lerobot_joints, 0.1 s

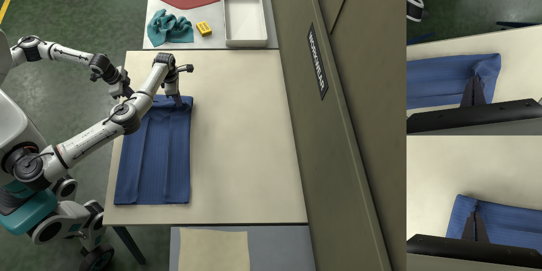R joints 92 14 -103 39 -87 80 73, 661 -221 79, 10 -10 -99, -74 -68 0, 5. L joints 78 8 -83 80 68 -71 23, 544 -86 80, 27 -30 -91, 74 67 -1, 2. Torso joints 340. Base. Camera 45 -910 1310, 39 35 -85, 66 -75 0
{"right_j1.pos": 91.5, "right_j2.pos": 14.4, "right_j3.pos": -103.1, "right_j4.pos": 39.3, "right_j5.pos": -86.8, "right_j6.pos": 80.5, "right_j7.pos": 72.6, "right_grip.pos": 4, "left_j1.pos": 78.2, "left_j2.pos": 8.4, "left_j3.pos": -82.5, "left_j4.pos": 79.5, "left_j5.pos": 68.5, "left_j6.pos": -71.2, "left_j7.pos": 23.5, "left_grip.pos": 1, "t1.pos": 339.6, "forward.pos": 0.0, "left.pos": 0.0, "turn_left.pos": 0.0}

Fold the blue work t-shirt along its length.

{"right_j1.pos": 92.1, "right_j2.pos": 17.3, "right_j3.pos": -103.3, "right_j4.pos": 44.3, "right_j5.pos": -87.1, "right_j6.pos": 80.2, "right_j7.pos": 74.6, "right_grip.pos": 2, "left_j1.pos": 78.1, "left_j2.pos": 7.8, "left_j3.pos": -82.7, "left_j4.pos": 80.4, "left_j5.pos": 67.8, "left_j6.pos": -71.6, "left_j7.pos": 25.0, "left_grip.pos": 2, "t1.pos": 339.6, "forward.pos": 0.2, "left.pos": 0.0, "turn_left.pos": 0.0}
